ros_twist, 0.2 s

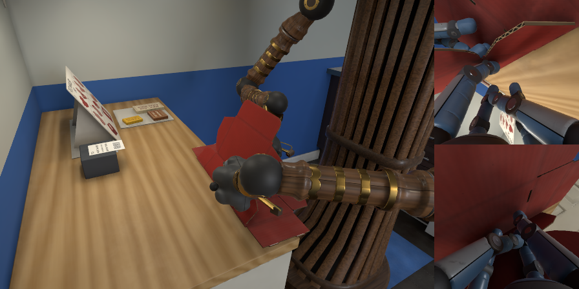R 535 46 885, 56 41 -72, 62 37 69, 0, tips 0 26 160, 24 5 188, -1 34 189, -30 5 189. L 636 70 920, -18 -75 -64, 15 62 -77, 0, tips 0 -29 159, 31 1 187, -1 -37 190, -24 -3 188. Base. Camera 950 608 1382, -41 -79 -46, -89 46 1

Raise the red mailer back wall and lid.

right_twist: {linear: {x: 0.000, y: 0.000, z: 0.000}, angular: {x: 0.00, y: 0.00, z: 0.00}}
right_gripper: {position: 0.000}
right_thumb: {thumb_x: 0.000, thumb_y: 0.000, thumb_z: 0.000}
right_index: {index_x: 0.000, index_y: 0.000, index_z: 0.000}
right_middle: {middle_x: 0.000, middle_y: 0.000, middle_z: 0.000}
right_ring: {ring_x: -0.007, ring_y: -0.002, ring_z: 0.000}
left_twist: {linear: {x: 0.076, y: -0.001, z: 0.023}, angular: {x: -0.67, y: 0.17, z: -0.14}}
left_gripper: {position: 0.000}
left_thumb: {thumb_x: 0.000, thumb_y: 0.000, thumb_z: 0.000}
left_index: {index_x: 0.016, index_y: 0.006, index_z: 0.003}
left_middle: {middle_x: 0.000, middle_y: 0.000, middle_z: 0.000}
left_ring: {ring_x: 0.000, ring_y: 0.000, ring_z: 0.000}
cmd_vel: {linear: {x: 0.000, y: 0.000}, angular: {z: 0.00}}
